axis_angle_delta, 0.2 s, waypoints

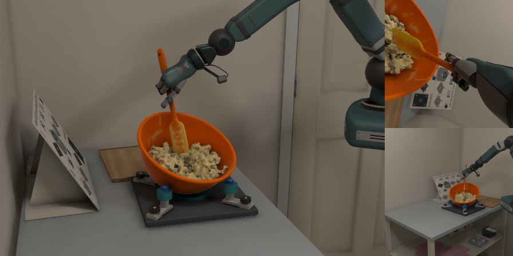R 660 326 284, 73 -20 -66, 24 97 -2, 0, tips 64 96 80, 23 47 57, 5 45 53. Base. Camera 29 1611 606, 36 -89 -28, -93 -38 0

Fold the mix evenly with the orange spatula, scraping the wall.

position: 1.8 -2.1 -0.8; rotation: 0.03 0.83 -0.55 9.2; thumb: 0.0 0.0 0.0; index: -0.1 0.2 -0.2; middle: 0.0 0.3 -0.1
base: 0.0 0.0 0.0
